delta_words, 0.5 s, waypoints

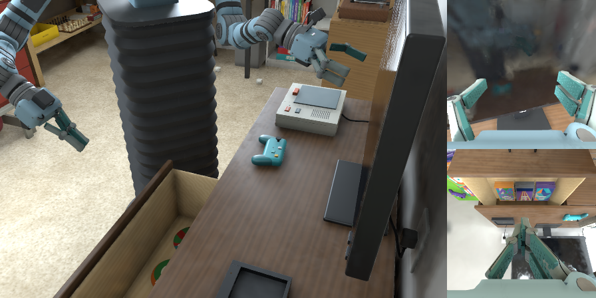R -346 507 749, 71 64 -28, 36 0 93, 0. L 292 357 818, 80 26 -54, -56 0 -83, 120. Camera 939, -1 58 82, 100 1 0

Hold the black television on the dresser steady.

R down 121 open 1 L down 121 tipaway 0
